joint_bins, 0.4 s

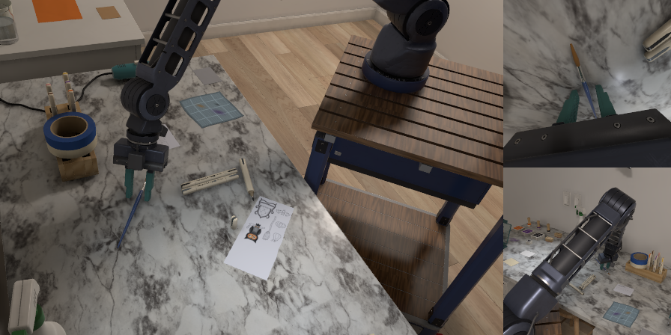R joints -33 58 29 88 -16 26 -42, 619 640 769, -8 36 -93, -98 -22 0, 32. Camera 211 1262 1565, 17 -71 -69, -93 -34 11

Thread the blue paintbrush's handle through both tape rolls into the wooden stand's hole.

128 128 128 128 128 128 128 0
